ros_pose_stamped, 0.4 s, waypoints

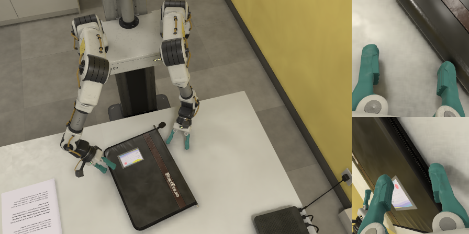R 500 -230 793, 40 56 -72, -22 -70 -67, 44. L 459 79 767, 67 -46 -57, -57 -82 0, 72. Camera 1139 -139 2056, -53 16 -83, 28 96 1
right_pose: {position: {x: 0.5002, y: -0.2301, z: 0.7930}, orientation: {x: -0.910, y: 0.180, z: -0.154, w: 0.340}}
right_gripper: {position: 0.0444}
left_pose: {position: {x: 0.4588, y: 0.0790, z: 0.7670}, orientation: {x: 0.847, y: -0.264, z: 0.440, w: 0.137}}
left_gripper: {position: 0.0720}

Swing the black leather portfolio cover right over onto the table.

right_pose: {position: {x: 0.4993, y: -0.2208, z: 0.7934}, orientation: {x: -0.910, y: 0.180, z: -0.154, w: 0.340}}
left_pose: {position: {x: 0.4593, y: 0.0747, z: 0.7671}, orientation: {x: 0.847, y: -0.264, z: 0.440, w: 0.137}}
